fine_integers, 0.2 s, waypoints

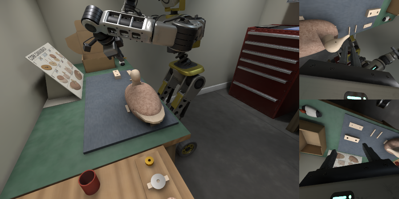R 304 -181 1090, 29 4 -95, -47 87 -11, 80. L 436 208 1030, -41 -51 -76, -17 -77 61, 11. Base. Camera 544 848 1197, -29 -79 -54, -92 38 -6
30382,-18087,108972,-7174,27485,-459,7971,43551,20842,102977,24560,-3866,-4567,1052,0,0,0

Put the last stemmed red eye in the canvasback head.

30403,-18105,108952,-7175,27496,-455,7971,44521,23917,101182,25255,-2458,-5991,773,-7,11,-4
